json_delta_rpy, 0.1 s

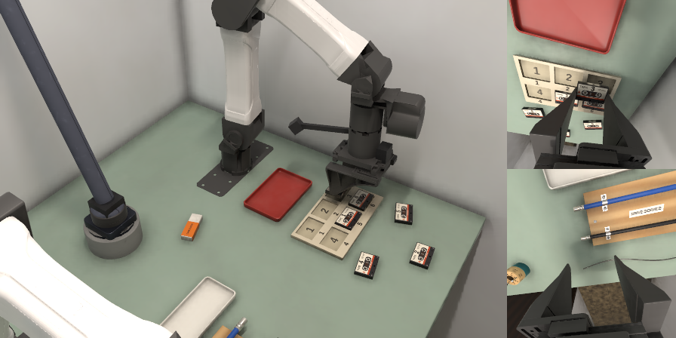R 397 -297 964, -6 -2 -100, -1 100 -2, 75. L 289 328 894, 7 -4 -100, -3 100 -4, 49. Camera 608 -419 1592, -44 63 -64, 82 57 -1

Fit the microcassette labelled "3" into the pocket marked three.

{"left": {"position": {"x": -2.2, "y": 3.7, "z": -3.2}, "grip": 0.62}}
